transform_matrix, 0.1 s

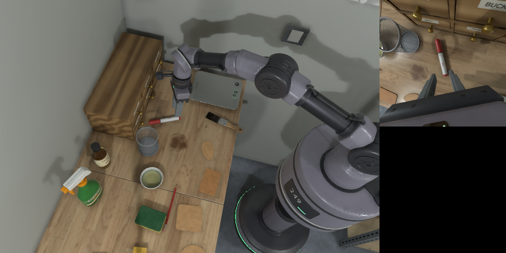R 356 -538 73, 14 9 -99, -31 -94 -13, 38. Camera 699 5 1069, -30 -39 -87, -85 52 6
matrix: 0.941 -0.308 0.141 0.356 -0.323 -0.942 0.095 -0.538 0.104 -0.135 -0.985 0.073; gripper: 0.038

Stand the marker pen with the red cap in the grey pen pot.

matrix: 0.941 -0.308 0.141 0.356 -0.323 -0.942 0.096 -0.538 0.103 -0.136 -0.985 0.061
